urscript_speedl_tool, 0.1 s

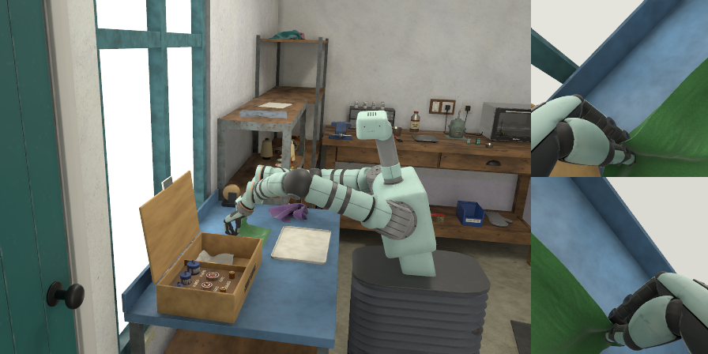R -68 698 1780, 11 99 5, -98 10 17, 0, tips 10 35 105, 18 40 105, 3 40 106. L -93 703 1595, 11 99 5, 98 -11 -17, 0, tips 11 -34 106, 19 -43 106, 2 -41 106. Base. Camera 758, 1 28 96, 100 -3 0

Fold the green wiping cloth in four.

speedl(in_tool([0.006, 0.076, 0.071, 0.14, 0.01, -0.01]), a=5) # right
rq_move(255) # right
set_thumb([0.000, 0.000, 0.000]) # right
set_index([0.000, 0.000, 0.000]) # right
set_middle([0.000, 0.000, 0.000]) # right
speedl(in_tool([-0.006, -0.076, 0.059, -0.18, -0.02, -0.01]), a=5) # left
rq_move(255) # left
set_thumb([0.000, 0.000, 0.000]) # left
set_index([0.000, 0.000, 0.000]) # left
set_middle([0.000, 0.000, 0.000]) # left
set_base([0.000, 0.000, 0.00])
